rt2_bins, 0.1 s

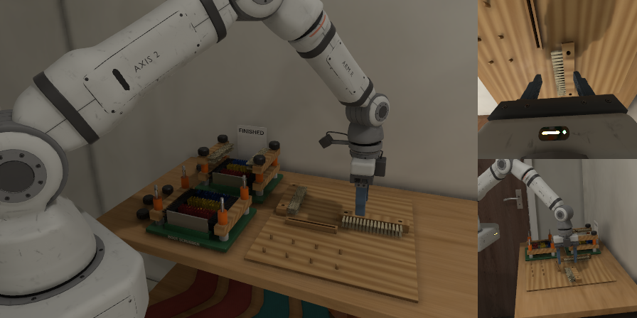R 674 -198 79, 2 -5 -100, 94 35 0, 64. Camera -41 -498 491, 66 65 -38, 69 -72 -2

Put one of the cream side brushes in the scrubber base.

0 133 124 122 131 129 130 107
